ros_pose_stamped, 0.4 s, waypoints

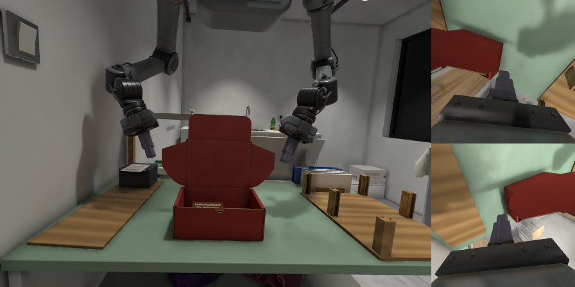R 168 -275 980, 27 39 -88, 3 91 41, 0. L 188 126 981, 22 -42 -88, 4 91 -42, 0. Base. Camera 833 -132 1100, -99 7 -12, 7 100 4
right_pose: {position: {x: 0.1677, y: -0.2748, z: 0.9801}, orientation: {x: 0.044, y: 0.969, z: 0.206, w: 0.131}}
right_gripper: {position: 0.0000}
left_pose: {position: {x: 0.1881, y: 0.1259, z: 0.9806}, orientation: {x: -0.004, y: 0.970, z: -0.214, w: 0.111}}
left_gripper: {position: 0.0000}
base: {forward: 0.0000, left: 0.0000, turn_left: 0.000}

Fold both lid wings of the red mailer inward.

right_pose: {position: {x: 0.1659, y: -0.2732, z: 0.9803}, orientation: {x: 0.047, y: 0.965, z: 0.220, w: 0.135}}
left_pose: {position: {x: 0.1818, y: 0.1231, z: 0.9814}, orientation: {x: -0.010, y: 0.967, z: -0.224, w: 0.123}}
left_gripper: {position: 0.0004}
base: {forward: -0.0002, left: 0.0001, turn_left: 0.000}
